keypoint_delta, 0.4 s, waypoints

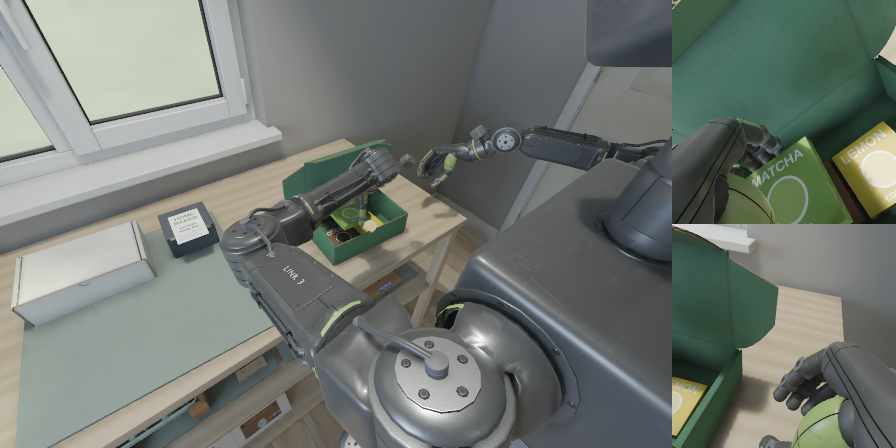R 275 509 745, -46 86 -21, -51 -6 86, 31, tips 15 24 124, 21 70 125, 4 70 125, -13 70 122, -27 72 109. L 49 532 622, 0 100 -1, 54 -1 -84, 79, tips 15 0 125, 22 -94 126, 3 -95 125, -12 -94 122, -28 -91 108. Base. Camera 1425, 1 68 73, 100 -2 0

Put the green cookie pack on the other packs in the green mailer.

R500500500503501496498500504t500500500m500500500r500501500l499499500 L522556535491500513507499488t500488501i500507501m500502500r500502500l500499500 B500500500
